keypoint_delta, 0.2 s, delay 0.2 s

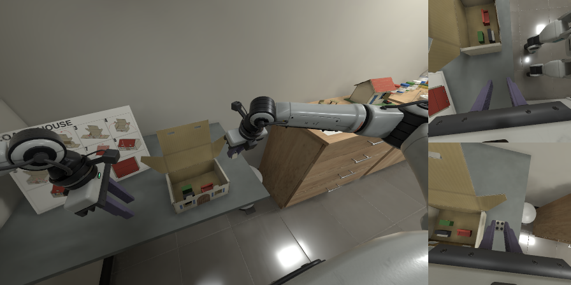R 79 408 424, -16 91 38, 92 0 40, 23. L -256 421 206, 19 98 8, 40 0 -92, 40. Base. Camera 540, 0 64 77, 100 0 0

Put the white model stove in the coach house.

R412504464507500502495500497 L516499506500500502500500502
